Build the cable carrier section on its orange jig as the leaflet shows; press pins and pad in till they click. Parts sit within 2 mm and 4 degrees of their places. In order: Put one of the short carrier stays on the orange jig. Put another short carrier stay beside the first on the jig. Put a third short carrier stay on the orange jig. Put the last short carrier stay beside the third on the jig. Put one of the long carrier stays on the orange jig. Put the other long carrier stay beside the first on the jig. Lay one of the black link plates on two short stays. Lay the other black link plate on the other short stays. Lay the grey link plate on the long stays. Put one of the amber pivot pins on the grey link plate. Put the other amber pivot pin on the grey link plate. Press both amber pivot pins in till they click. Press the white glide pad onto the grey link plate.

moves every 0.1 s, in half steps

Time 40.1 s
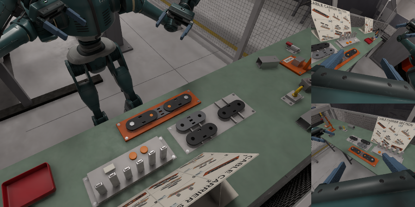C550 R430585404580554474476489404110e342602379 L512608442449529419414477546110e522647534

hold
B503502499
B512507497
B525514494
B536521491
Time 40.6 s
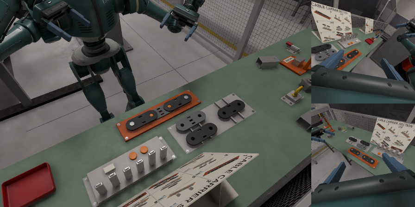C550 R436585401580554473475489404110e347602378 L518607437448529420415477547110e528647531

B544526488
B550529487
B552530487
B550529487
B545526488
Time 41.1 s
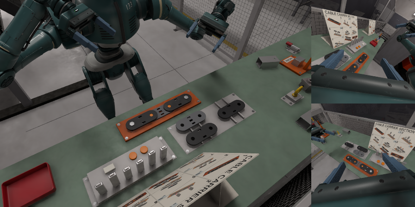C550 R461585386578554469470489405110e369602368 L544608419444529422417477551110e557647512

B538522490
B527516493
B515509496
hold
hold
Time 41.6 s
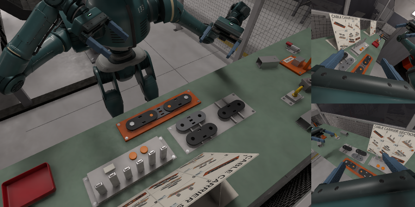C550 R470585380578554468468489406110e380602363 L554608412443529423418477552110e571647503

hold
hold
hold
hold
hold
R510514488504504503460 L507510501504502495460
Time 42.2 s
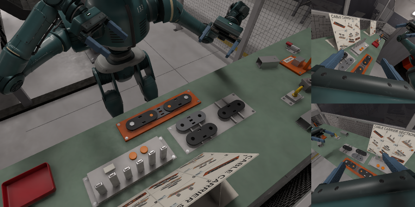C550 R469585381578554468468489406110e379602363 L553608412443529423418477552110e571647503

R520532474507510505460 L514522502510504488500
R531550459509516509460 L524532503515506481500
R537562449513522511460 L530540505520506478500
R541568445515524512460 L532544506523506475500
R541568445515524512460 L534544505523508475500
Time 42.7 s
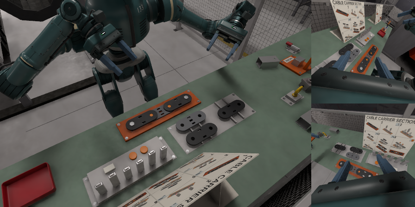C550 R478599369567564462454495411073e387607361 L560617413446550432417483554070e575640504

R541570445514524513467 L535544507523508475500
R543570444514524513500 L535544507523506475500
R543570444515524512500 L535544507522506473500
R541568445515522512500 L535544507520508474500
R541570445514524513500 L536542508521508476500
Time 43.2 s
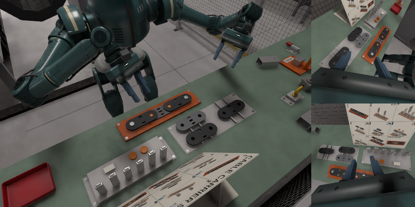C550 R489619354549577460436500423040e399613358 L569629414457575449418493557070e579633501

R543570444514524513500 L536542508523508475500
R543568444515524512500 L535540507523506475500e512470494
R541570445515524512500 L533538508521506476500e512466498
R540568448514524513500 L529530508515506481500e509474500
R540562450513522511500 L518520504510504488500e505484497
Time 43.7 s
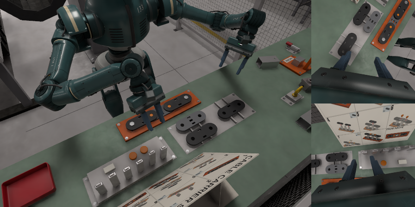C550 R500638339529588463420501440040e415618358 L578640416473590467421499562070e582626499

R530546462509516509500 L510510502505500493500
R518526477505510504500
R511512487503506501500 L498498501500500500500
R507508492
hold
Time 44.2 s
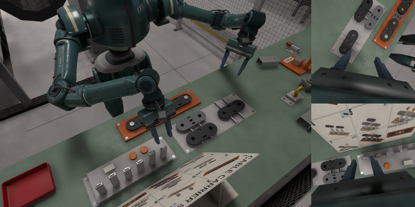C550 R505646333522591465415500447040e422619359 L580641416476592469421500562070e582625499

R499502498500500500500
R500500500
hold
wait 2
R502516495501500502500
R504536491
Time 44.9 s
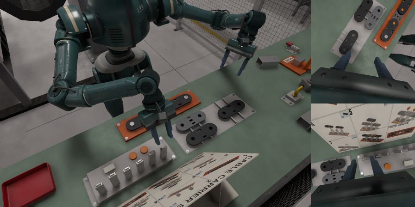C550 R506646332522591465415500447040e422619359 L580641416476592469421500562070e582625499

R503552492501502502500
R502556495
R501558497
R502554499
R500544500
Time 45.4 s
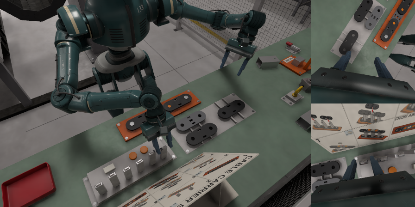C550 R506662330520592466415499448040e422626361 L580641416476592469421500562070e582625499

R500532500
R500516500
hold
hold
R500500500502500499474
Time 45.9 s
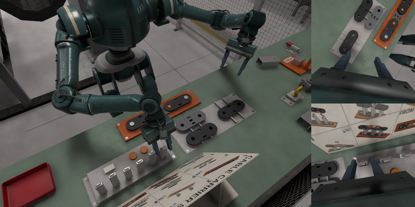C550 R506667331520592466415499448040e422628362 L580641416476592469421500562070e582625499

hold
hold
hold
hold
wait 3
R500486500
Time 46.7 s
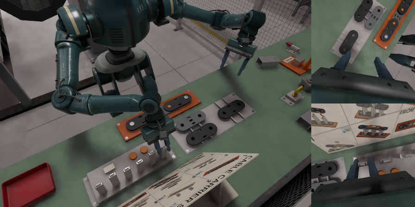C550 R506667330521592466415500448025e422628362 L580641416476592469421500562070e582625499

R497472504
R484456526
R475452551
R487456574 L500500500
R511468591
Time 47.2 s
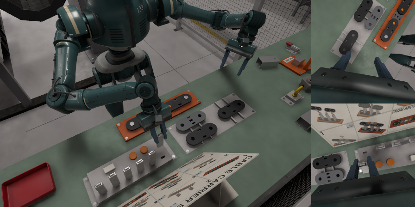C550 R503657338521592466415500448025e419625360 L580641416476592469421500562070e582625499

R533482598
R547494600
R551498598
R551498598500498500500e566484515
R551498598e568464514
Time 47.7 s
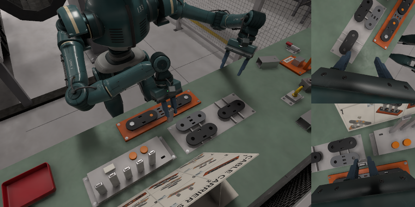C550 R514654365520592466415500448025e435624364 L580641416476592469421500562070e582625499

R550498596e572466521
R551500598e573468528
R546502598e575470536
R519508598499500498500e556474530
R491516595e538472521
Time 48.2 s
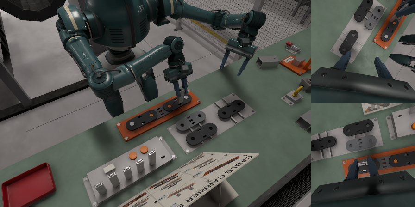C550 R527654394521591465415499448025e454615371 L580641416476592469421500562070e582625499

R479520565e518474509
R483520536e505488502
R489514517e500502500
R494508510e500502500
R497504504
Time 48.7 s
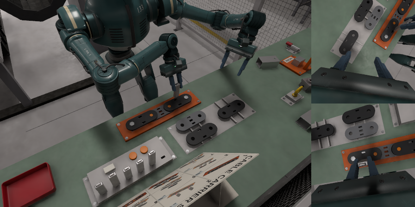C550 R523658405522591465415500448025e457612373 L580641416476592469421500562070e582625499

hold
hold
hold
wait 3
R500510500
R501520502
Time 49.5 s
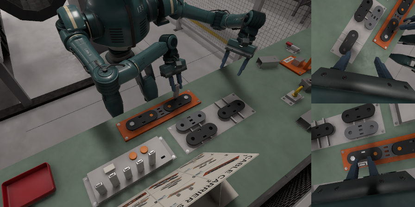C550 R523660405521591465415500448025e457613373 L580641416476592469421500562070e582625499

R503516501
R503508501
R500508500
R498512501
R498514501
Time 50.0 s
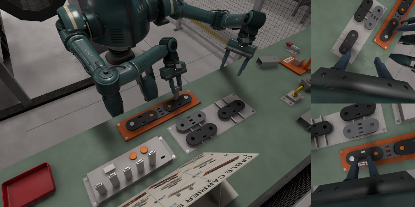C550 R523664405522591465415500448025e457615373 L580641416476592469421500562070e582625499

R500512500
R500506500
hold
hold
R500502500501500502515
hold
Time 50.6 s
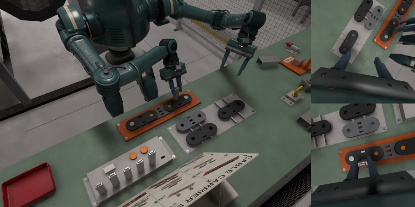C550 R524665405521591465415500448026e457615373 L580641416476592469421500562070e582625499

hold
hold
hold
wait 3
R498478501
R498452501
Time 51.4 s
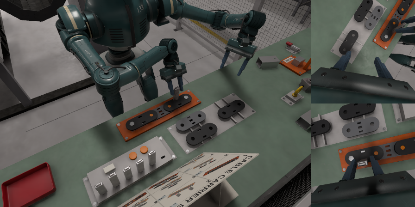C550 R523663405521591465415500448040e457615373 L580641416476592469421500562070e582625499

R494430497
R487422484e486434482
R475448452e461440468
R464478422e432474456
R461496407e421498455
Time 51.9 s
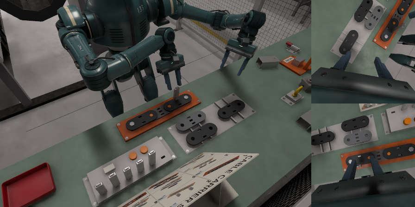C550 R518648395521591465415500448040e449603366 L580641416475592469421500562070e582625499

R460500406
R460502406
R461502407
R461500407
R460500406
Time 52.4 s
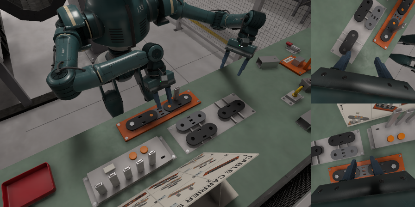C550 R507649369521591466415500447040e426604358 L580641416476592469421500562070e582625499

R462500405
R463500407e438510494
R460500406
R460500406
R460498406
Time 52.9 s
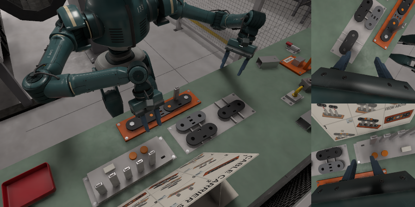C550 R495649343521592466415500448040e409605357 L580641416476592469421500562070e582625499

R461500407
R463500407501500502500
R464500413
R475506439
R486512469
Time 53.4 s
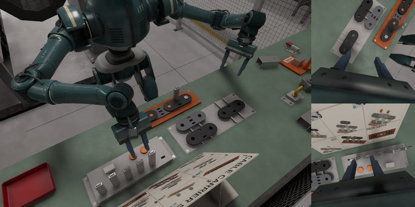C550 R485649321520592467415500447040e402606357 L580641416476592469421500562070e582625499

R494512485
R497508490
hold
hold
hold
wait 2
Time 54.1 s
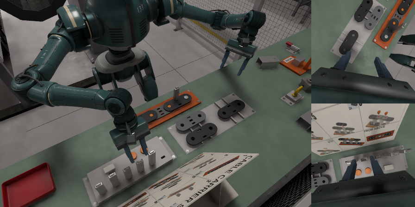C550 R484651318520592467415500447040e401607357 L580641416476592469421500562070e582625499

R502518495497502499500
R503540492
R503554494499500498500
R501554497
R501550502
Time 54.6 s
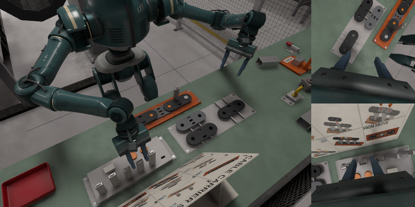C550 R485661317521591465415500448040e401611358 L580641416476592469421500562070e582625499

R501536502
R500518500
hold
R500500500
R500500500500500500474
hold
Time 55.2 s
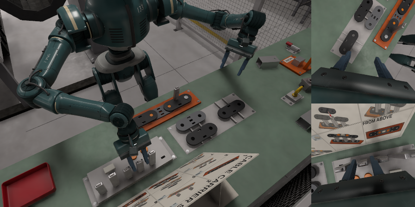C550 R485666317521591465415500448040e401613358 L580641416476592469421500562070e582625499

hold
hold
hold
hold
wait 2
R500486500
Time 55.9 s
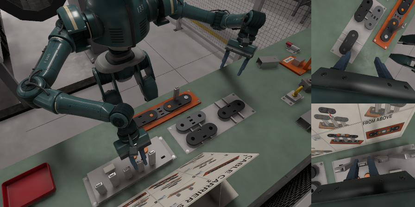C550 R485666317521591465415500448025e401613358 L580641416476592469421500562070e582625499

R497472504
R485458523
R477454548
R495458568
R522468581e512480496
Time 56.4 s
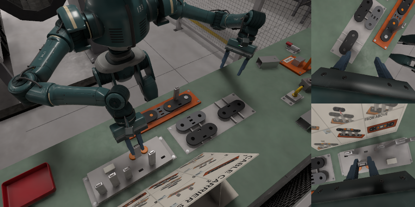C550 R483655329521591465415500448025e397610358 L580641416476592469421500562070e582625499

R548482583
R564496580
R570502579
R570502579
R572502578
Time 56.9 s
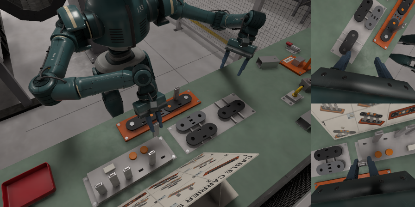C550 R501654350521591465415499448025e414609357 L580641416476592469421500562070e582625499

R572502578
R570502579
R569502577
R571502576
R572502578
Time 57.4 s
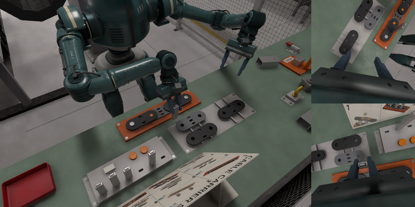C550 R521655372521591465415499448025e438610362 L580641416476592469421500562070e582625499

R569502577e586494541
R562502581
R531508585502498499500
R498518584
R484520560
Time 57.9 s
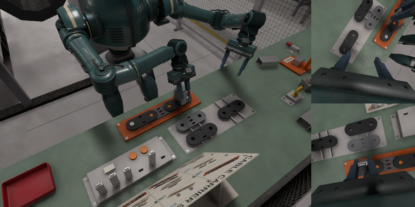C550 R531657392521591465415500447025e455611371 L580641416476592469421500562070e582625499

R485518532
R490516516
R495510507
R497504504
hold
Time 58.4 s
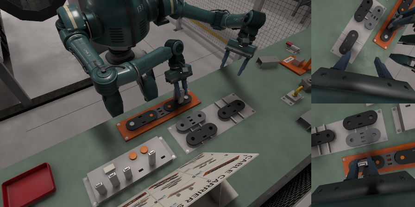C550 R528661397521591466415500447025e456613372 L580641416476592469421500562070e582625499

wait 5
R498506501
R498510501
R500514500
R501514502
R501514502
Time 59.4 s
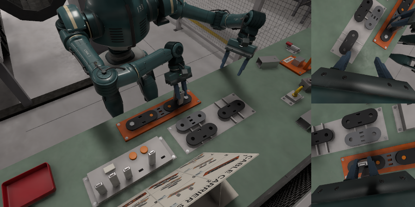C550 R528663397521591465415500447025e456614372 L580641416476592469421500562070e582625499

R500512500
hold
R500502500
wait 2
R500502500500500500515
hold
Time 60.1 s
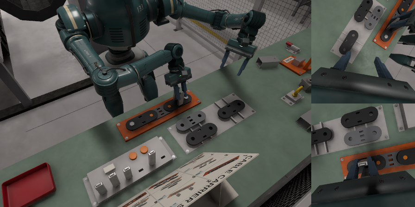C550 R528665397521591465415500447025e456615372 L580641416476592469421500562070e582625499

hold
hold
hold
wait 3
R498478501
R496452502
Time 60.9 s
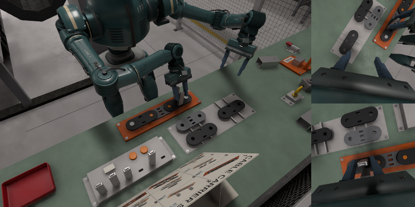C550 R528663397521591465415500447040e456614372 L580641416476592469421500562070e582625499

R496426502
R491416496
R475436468
R460462435
R450484416
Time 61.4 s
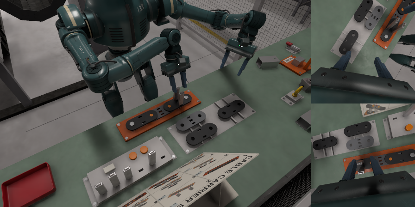C550 R523646390521591465415500447040e450606367 L580641416475592469421500562070e582625499

R449496414
R449500414
R449500414
R446500413
R448500412
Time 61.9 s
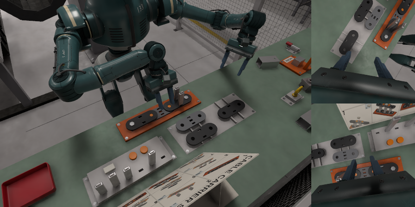C550 R508645367521592466415500447040e427606358 L580641416475592469421500562070e582625499

R448500412
R448500412
R449500414
R449500414
R448500412
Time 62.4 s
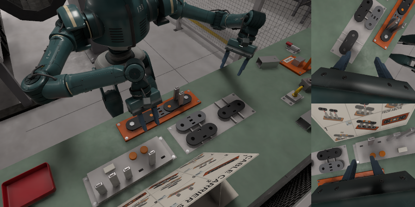C550 R494645345521592466415500447040e407607357 L580641416476592469421500562070e582625499

R448498412
R448498412
R449500414
R450504416
R454508420
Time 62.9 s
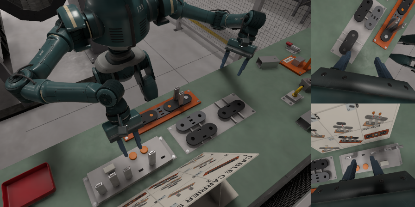C550 R478646319521592466415500447040e395607358 L580641416476592469421500562070e582625499

R471518448
R486524478e494502501
R495522494
R498512496
hold
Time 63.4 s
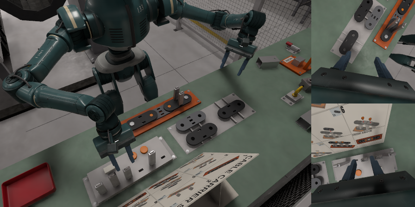C550 R474650311521592466415500447040e393608359 L580641416476592469421500562070e582625499

R500502500
hold
hold
hold
R504520498498502501500
R504540495
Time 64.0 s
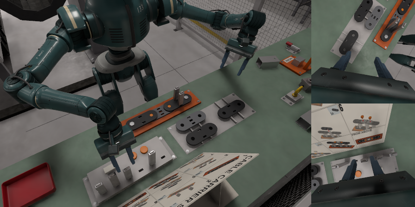C550 R474652311521592465415500448040e393609359 L580641416476592469421500562070e582625499

R503554496
R502558499
R500550500
R500538500
R500518500
